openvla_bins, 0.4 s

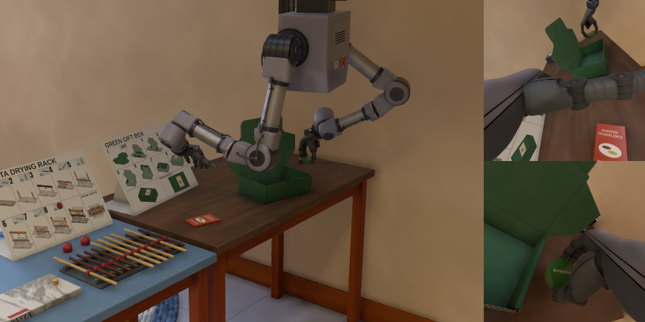R 281 -8 2805, 5 95 31, -44 -25 86, 51, tips 15 14 124, 24 81 126, 5 79 126, -12 43 55, -28 40 50. L -161 44 2421, 14 89 44, -33 46 -83, 93, tips 115 2 63, 26 -106 124, 5 -106 126, -16 -107 122, -39 -101 104. Base. Camera 1707, 0 -96 -28

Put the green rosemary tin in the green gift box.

104 132 115 124 75 120 95 128 128 128 128 128 128 128 128 128 128 128 128 128 128 128 128 128 128 128 128 128 246 128 128 128 128 128 128 128 128 128 128 128 128 128 128 128 128 128 128
